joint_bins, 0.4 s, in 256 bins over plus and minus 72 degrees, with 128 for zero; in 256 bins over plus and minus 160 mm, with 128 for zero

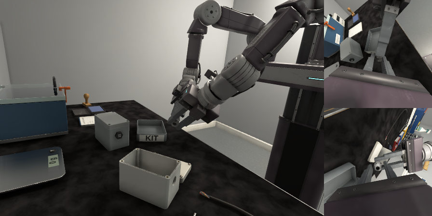R joints 20 69 108 117 62 56, 537 -140 970, 66 60 -45, -13 68 72, 40. L joints -15 75 65 72 42 9, 558 -118 958, 15 -70 -70, -74 39 -55, 25. Torso joints 804. Camera 907 354 1176, -51 -82 -28, -86 51 6

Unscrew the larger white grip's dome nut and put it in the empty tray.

128 128 127 127 128 131 0 128 128 128 128 128 128 0 128
